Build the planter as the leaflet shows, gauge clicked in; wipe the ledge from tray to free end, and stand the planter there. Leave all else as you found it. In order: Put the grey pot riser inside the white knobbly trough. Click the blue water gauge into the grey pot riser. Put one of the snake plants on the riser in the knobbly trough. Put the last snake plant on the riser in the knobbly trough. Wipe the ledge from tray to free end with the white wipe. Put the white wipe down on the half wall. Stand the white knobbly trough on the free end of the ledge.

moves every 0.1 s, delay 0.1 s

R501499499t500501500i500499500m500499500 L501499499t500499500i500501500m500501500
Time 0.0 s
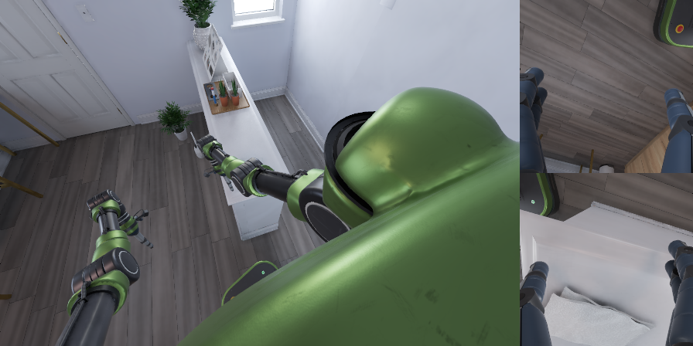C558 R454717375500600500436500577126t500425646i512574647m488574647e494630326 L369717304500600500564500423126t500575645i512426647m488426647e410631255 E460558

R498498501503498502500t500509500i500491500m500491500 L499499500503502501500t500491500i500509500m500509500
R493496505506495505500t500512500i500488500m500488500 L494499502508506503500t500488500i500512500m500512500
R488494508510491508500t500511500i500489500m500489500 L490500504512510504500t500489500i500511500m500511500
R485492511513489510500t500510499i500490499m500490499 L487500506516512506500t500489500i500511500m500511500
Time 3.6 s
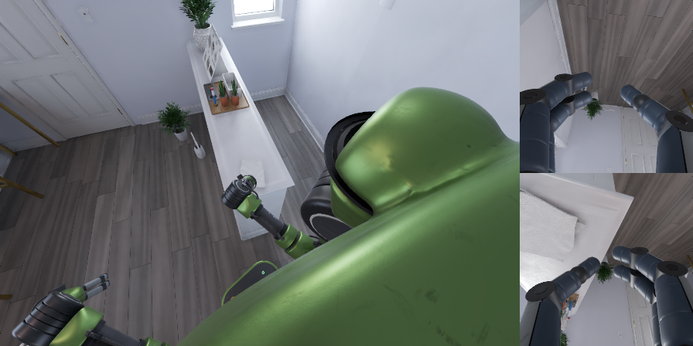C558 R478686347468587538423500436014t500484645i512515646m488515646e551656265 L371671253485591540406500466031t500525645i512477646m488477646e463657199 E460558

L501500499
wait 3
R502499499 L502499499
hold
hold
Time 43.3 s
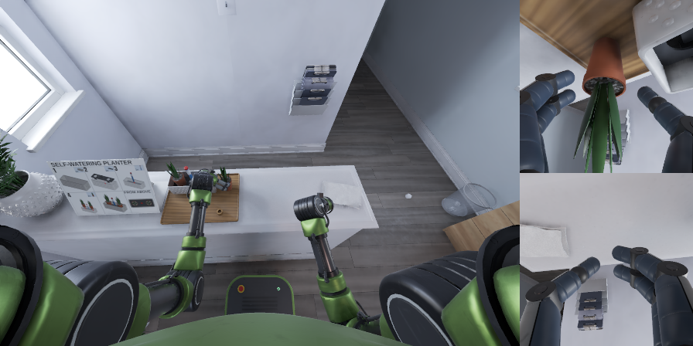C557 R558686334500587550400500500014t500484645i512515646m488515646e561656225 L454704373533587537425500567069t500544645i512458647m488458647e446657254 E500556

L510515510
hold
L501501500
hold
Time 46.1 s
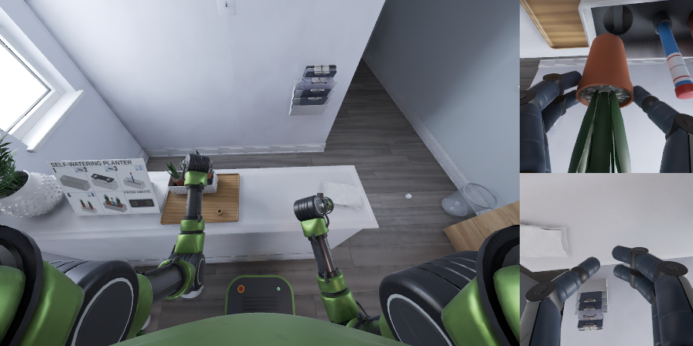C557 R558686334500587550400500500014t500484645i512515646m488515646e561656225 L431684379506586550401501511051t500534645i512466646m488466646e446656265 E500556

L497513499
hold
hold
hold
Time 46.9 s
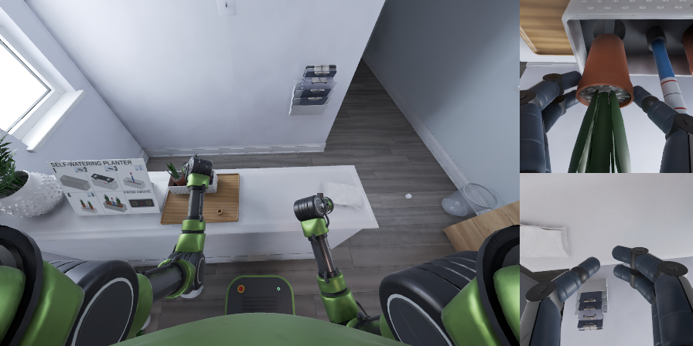C557 R558686334500587550400500500014t500484645i512515646m488515646e561656225 L429694379504587549400500507051t500534645i512466646m488466646e446656265 E500556

L501526499
L500520498
L500511498
hold
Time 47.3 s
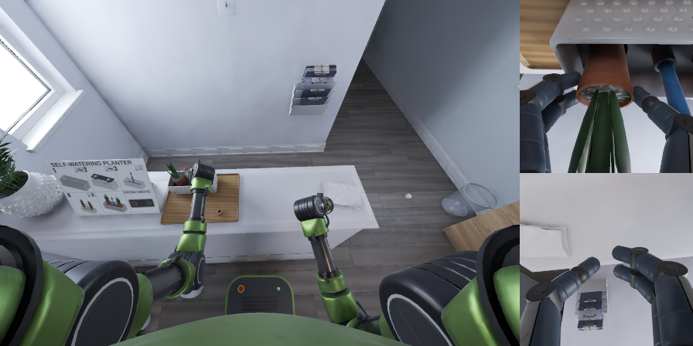C557 R558686334500587550400500500014t500484645i512515646m488515646e561656224 L430703379504587549400500507051t500534645i512466646m488466646e446656265 E500556

hold
hold
R512497509499500501500 L500500499499500500500t500488498i500510499m500510499
R524494520497501503500 L500499499t500496500i500504500m500503500
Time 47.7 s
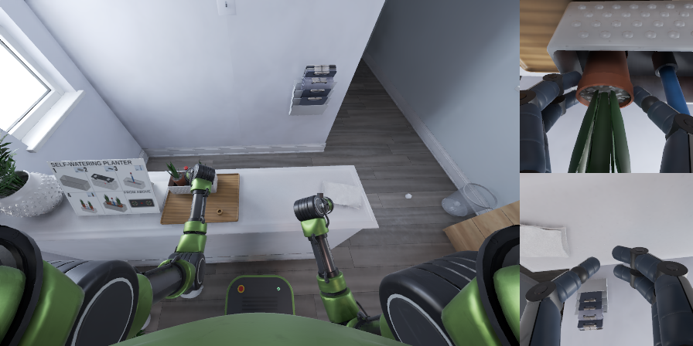C557 R558686334500587550400500500014t500484645i512515646m488515646e561656225 L429704380504587549400500507051t500534645i512466646m488466646e446656265 E500556

R537492530495501504500 Lt500501500i500499500m500499500
R543491535495501505500 L500496498t500502500i500498500m500498500
R546489538495501505500 L500485491t500503500i500497500m500497500
R547489538494502505500 L498471482
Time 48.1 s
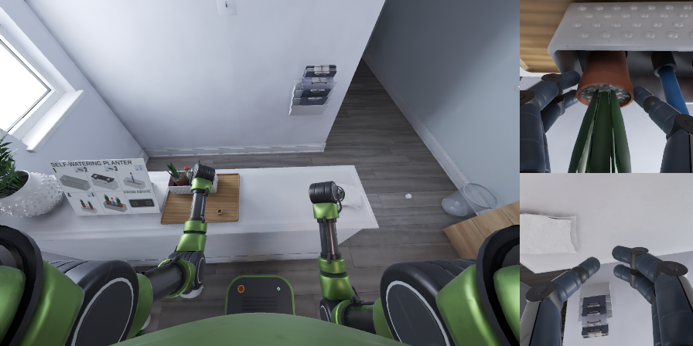C557 R571684345496589545400495501014t500484645i512515646m488515646e557658235 L430703379504588548400500507056t500537645i512464647m488464647e446656265 E500556

R548488537494502505500 L495461470499501501500
R547489537494502504500 L491458461498502501500t500501500
R546489536495501504500 L486461452496504501500t500501500m500499500
R544489535495501504500 L482465447494505501500
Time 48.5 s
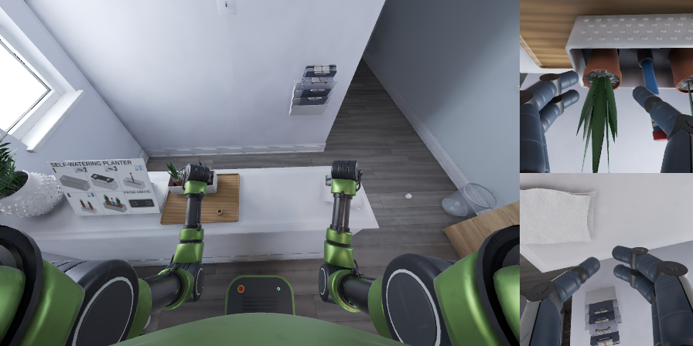C557 R587680358491592538401488504014t500484645i512515646m488515646e559657255 L427690369504588547400499509059t500538645i512462647m488462647e446657257 E500556

R537491529496502504500 L480467444493506501500t500501500
R528493522497501503500 L479468443493506501500
R516495512498501501500 L478468443493505501500
L479469445493505501500
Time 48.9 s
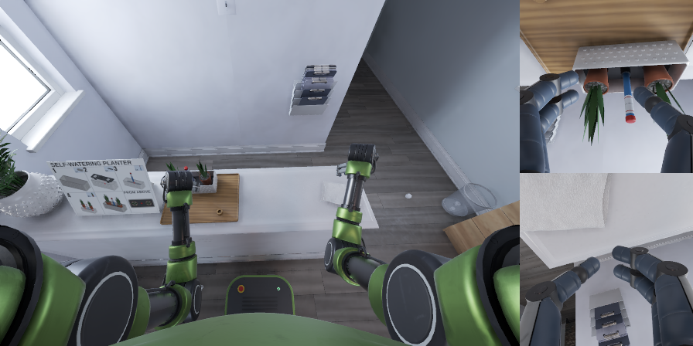C557 R600678368486593533402484506014t500484645i512515646m488515646e565653272 L420679349505592540401499516060t500539645i512462647m488462647e446658245 E500556

R501498500 L482474453494504500500
L487480464496504500500
L492489479
L496495490
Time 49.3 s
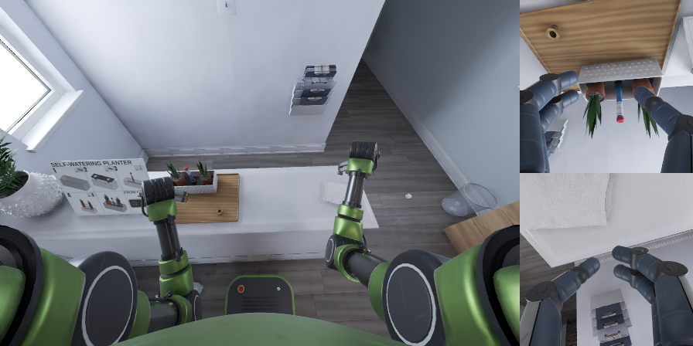C557 R601677369487594533401484506014t500484645i512515646m488515646e567652275 L414670334507594534402500521060t500539645i512462647m488462647e448658238 E500556

hold
hold
hold
hold
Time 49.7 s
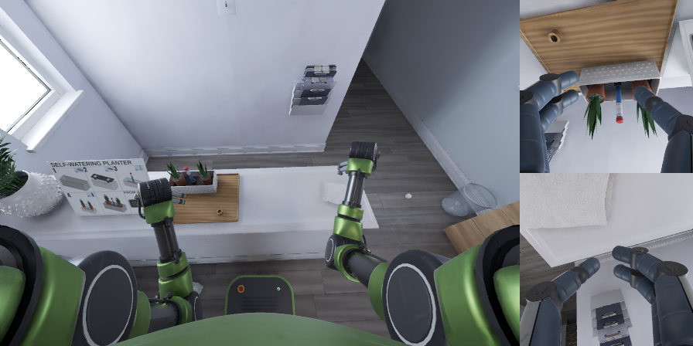C557 R600677369487594533401484506014t500484645i512515646m488515646e566652274 L414670333507594533402500521060t500539645i512462647m488462647e448658237 E500556

hold
hold
L499499498
R499499499
hold
L500500499
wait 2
R500501499 L500501499
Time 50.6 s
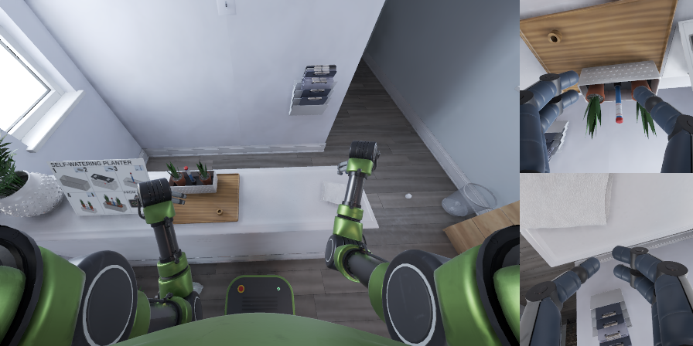C557 R600677369487594533401484506014t500484645i512515646m488515646e566652274 L414670333507594533402500521060t500539645i512462647m488462647e448658237 E500556

R500506499e500506500 L500506499e499506502
R500513499e500514500 L500513499e499514502
R500521498e500521500 L499521499e499522502
R500527499e500525499 L499527499e500525500
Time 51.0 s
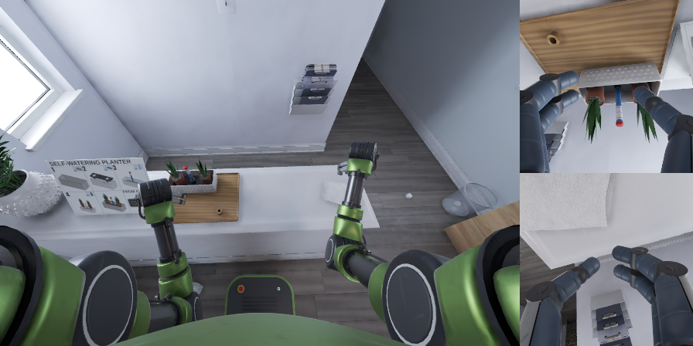C557 R600678369487594533401484506014t500484645i512515646m488515646e566652274 L414670333507594533402500521060t500539645i512462647m488462647e448658237 E500556

R500530499e500526499 L500530499e500526499
R500529499e500526499 L500530499e500526499
R500527499e500526500 L500527499e500526501
R500525499e500526500 L500525498e499526502
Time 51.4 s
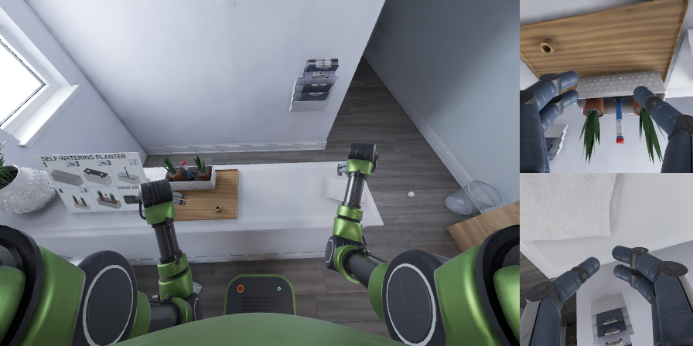C557 R600679369487594533401484506014t500484645i512515646m488515646e566651274 L414671333507594533402500521060t500539645i512462647m488462647e448657236 E500556

R499526499e500526500 L500526498e500526501
R499525499e500526500 L500525499e499526502
R500525499e500526500 L500526499e499526502
R500524499e500526501 L499525499e499526502
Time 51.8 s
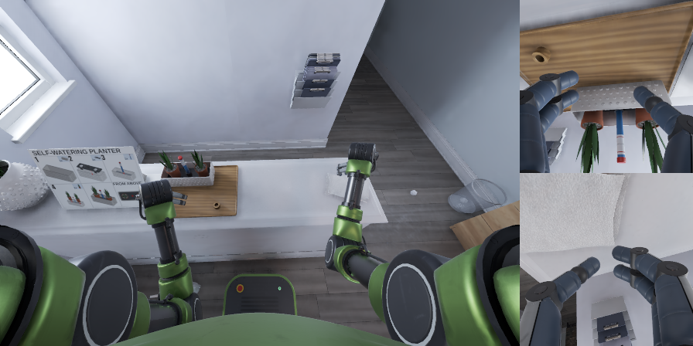C557 R600679369487594533401484506014t500484645i512515646m488515646e566652274 L414671333507594533402500521060t500539645i512462647m488462647e448658236 E500556

R500525499e500526501 L499525499e499526502
R500524499e500526501 L500524499e499526502
R500521499e501525502 L500521499e499526504
R500514499e501521502 L500515499e499522505
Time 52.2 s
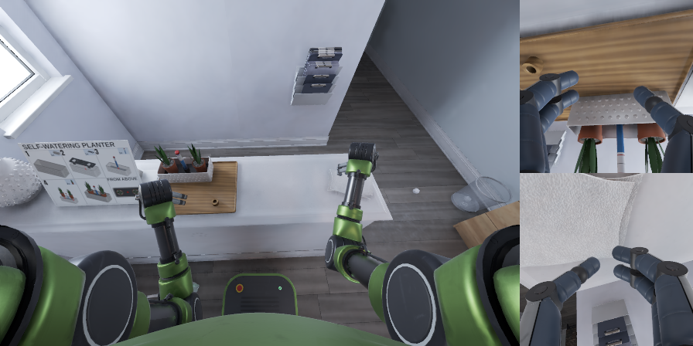C557 R600679369487594533401484506014t500484645i512515646m488515646e566651274 L414671333507594533402500521060t500539645i512462647m488462647e448657236 E500556

hold
hold
hold
hold
R499511498
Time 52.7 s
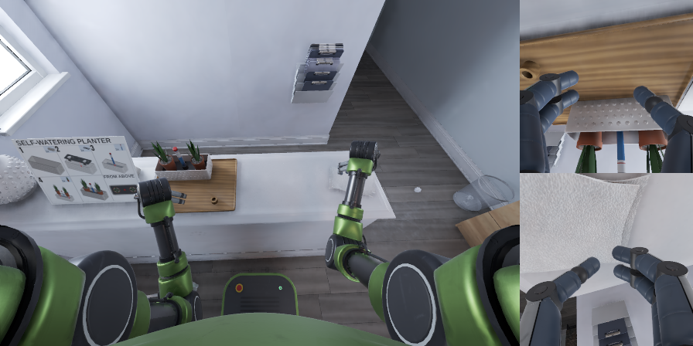C557 R600677369487593533401484506014t500484645i512515646m488515646e566652274 L414669333507594533402500521060t500539645i512462647m488462647e448658237 E500556

R500522497
R500527497
R500525498
R500522499
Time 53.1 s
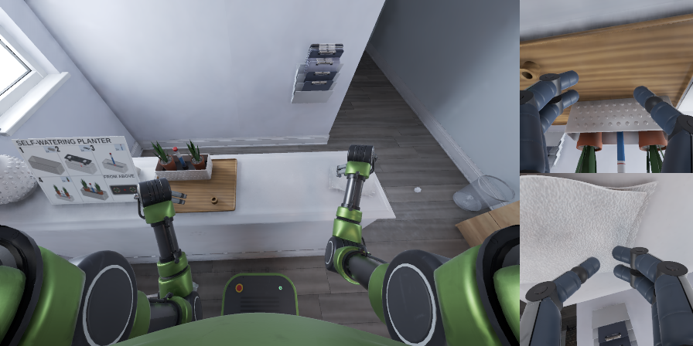C557 R600684369487594533401484506014t500484645i512515646m488515646e566653272 L414669333507594533402500521060t500539645i512462647m488462647e448658237 E500556

R500520499
R499513498
R499509498
Rt500498501
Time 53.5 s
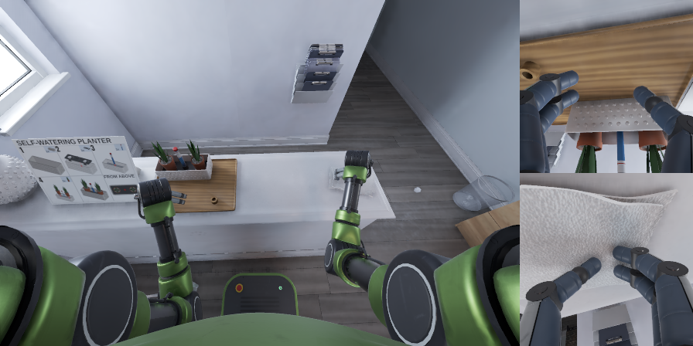C557 R601689369488593534401485506012t500486645i512515646m488515646e566653272 L414669333507594533402500521060t500539645i512462647m488462647e448658238 E500556

Rt500497501
Ri500499501
R499508495499499501500t500496502
R503508481499494501500t500497501i500500501
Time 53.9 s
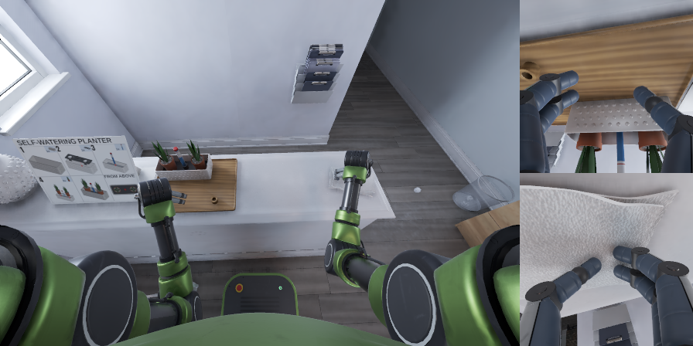C557 R601689370488593534401485506013t500486644i512515646m488515646e566653272 L414670333507594533402500521060t500539645i512462647m488462647e448658238 E500556

R505508468499490501500t500501500i500498499m500497499
R494508468499487501500t500504499i500496499m500495499
R475507478499486501500i500497499m500496499
R455507489499485500500t500501500
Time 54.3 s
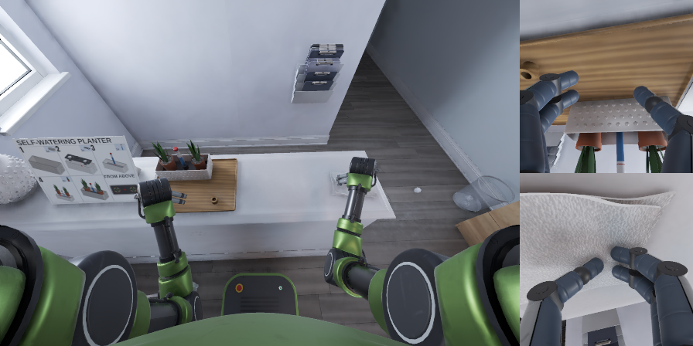C557 R600689362483593532401484495006t500489643i512512645m488512646e565655265 L414670333507594533402500521060t500539645i512462647m488462647e448658238 E500556

R441506494499486500500t500499501
R434506496499490501500t500498501i500503502m500501500
R431506496
R431506496t500498502i500504502m500502501
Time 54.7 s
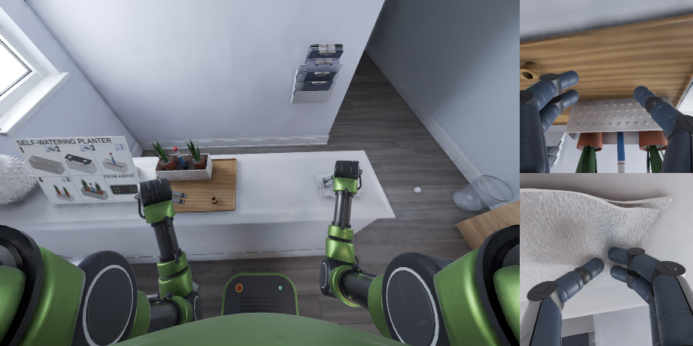C557 R578689360479593529403485481006t500488643i512510644m488511645e559657258 L414669333507594533402500521060t500539645i512462647m488462647e448658238 E500556

R431506495t500498502
R432506495
R432507495499499501500
R432507495t500498501
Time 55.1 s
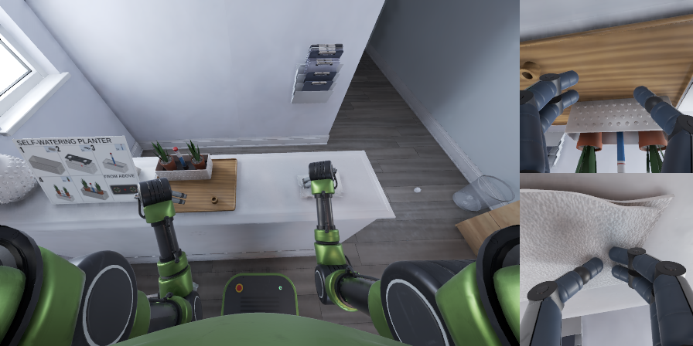C557 R555689359479593529403485480007t500488644i512511644m488513646e556657257 L414669333507594533402500521060t500539645i512462647m488462647e448658238 E500556

R431507495m500501500
R431507496
R431507496t500498501
R431507495
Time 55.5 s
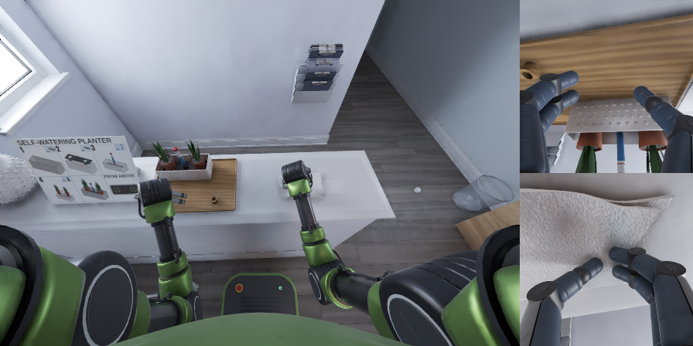C557 R535689359479593529403485480008t500487644i512511644m488513646e553657258 L414669333507594533402500521060t500539645i512462647m488462647e448658238 E500556

R432506495
R432506495
R432506496t500499501i500502502m500499500
R432506495t500500501
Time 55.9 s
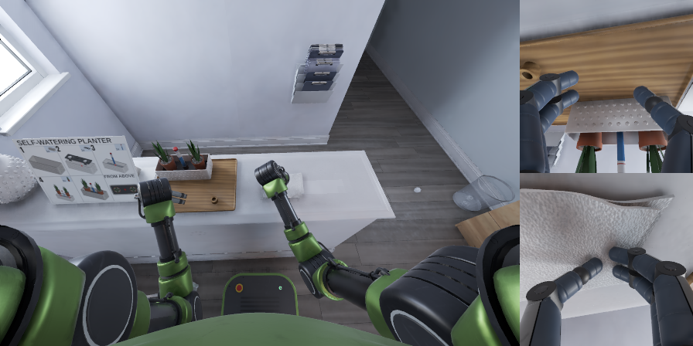C557 R509689358479593529403485480008t500487644i512511644m488513646e544655265 L414669333507594533402500521060t500539645i512462647m488462647e448658238 E500556

R433506495
R439506495t500499501
R449506499i500504502
R467506515t500498501
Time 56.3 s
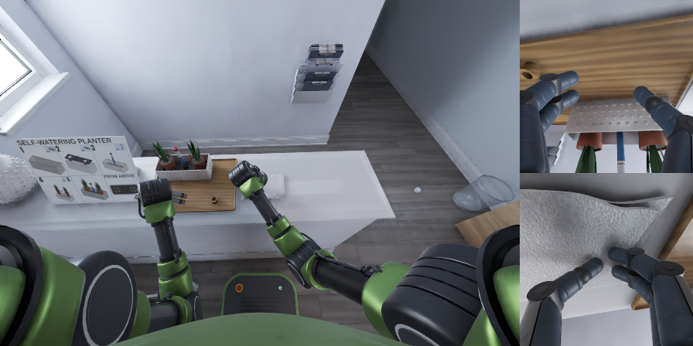C557 R488689357479593529403485480007t500488644i512510645m488513646e535651271 L414669333507594533402500521060t500539645i512462647m488462647e448658238 E500556

R482506532m500501500
R493506546
R500506549
R514506536 L501500500499500500500
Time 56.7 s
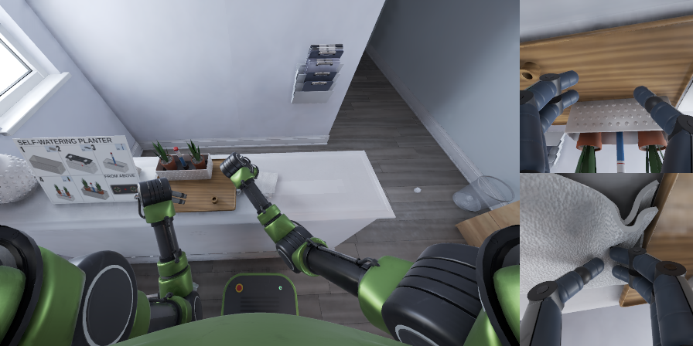C557 R483689368479593528403484480007t500489643i512512645m488513646e530647279 L414669333507594533402500521060t500539645i512462647m488462647e448658238 E500556

R531506520t500496502
R549506507i500501501
R561506502
R568506500
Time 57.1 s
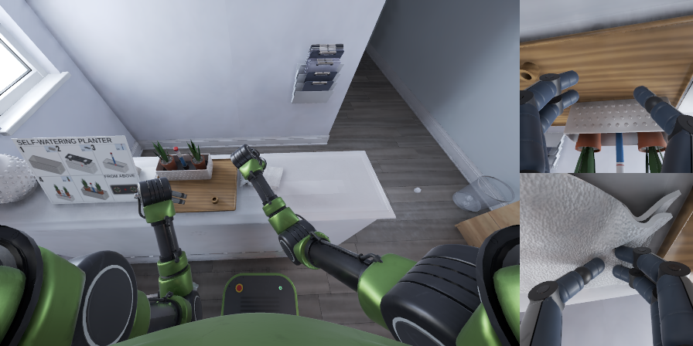C557 R497689375477593528404483479009t500489643i512518647m488513646e535647282 L414670333507594533402500521060t500539645i512462647m488462647e448658238 E500556

R570506501
R570507501
R570507501
R569506501
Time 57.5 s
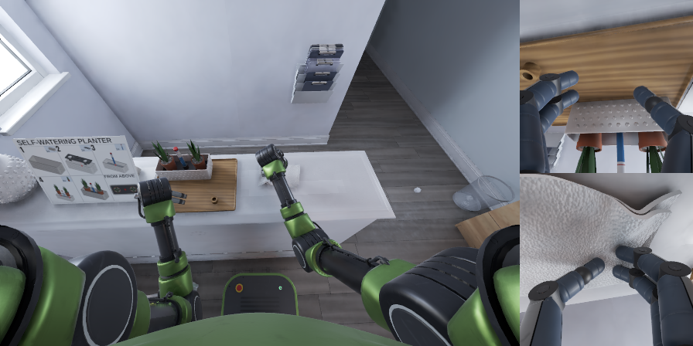C557 R517689376477593529404483479009t500490643i512518647m488513646e542650279 L414670333507594532402500521060t500539645i512462647m488462647e448658238 E500556

R570506500
R570507500 L501499500
R570507500
R569507500
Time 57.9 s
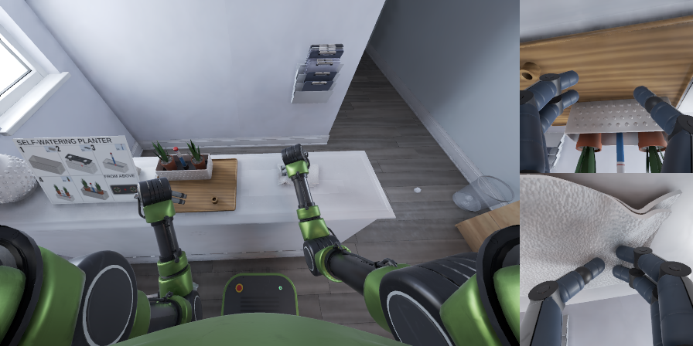C557 R543689377477593529404483479009t500490643i512519647m488513646e552653275 L414669333507594533402500521060t500539645i512462647m488462647e448658238 E500556

R570507500
R570507500
R570507501t500496502
R569507501
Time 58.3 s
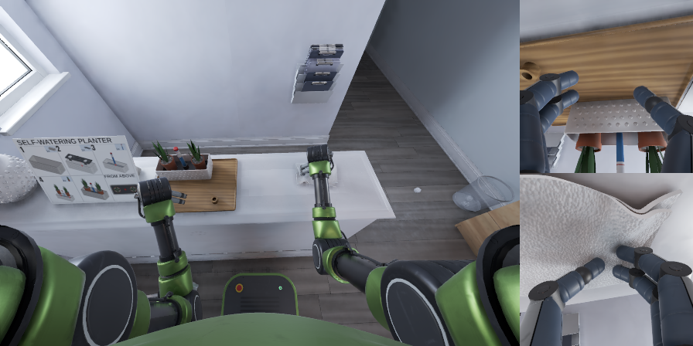C557 R567689378477593528404483479009t500490643i512519647m488513646e559653275 L414669333507594533402500521060t500539645i512462647m488462647e448658239 E500556

R569507501
R570507500
R570507500
R569507500t500495502
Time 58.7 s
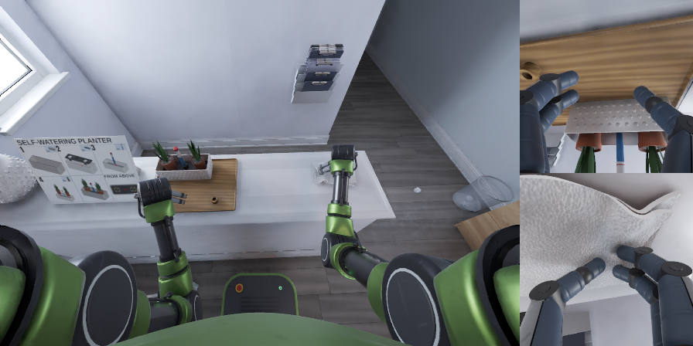C557 R590689379477593528404483479009t500490643i512519647m488513646e566651278 L414669333507594533402500521060t500539645i512462647m488462647e448658238 E500556

R569507500
R569507500
R569507500
R569507500
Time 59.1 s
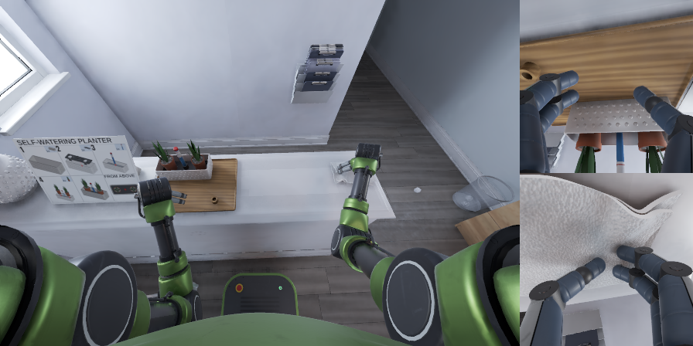C557 R610689380477593528404483479009t500490643i512519647m488513646e572649281 L414669333507594533402500521060t500539645i512462647m488462647e448658238 E500556

R568507498
R562507490
R552507483
R533507483
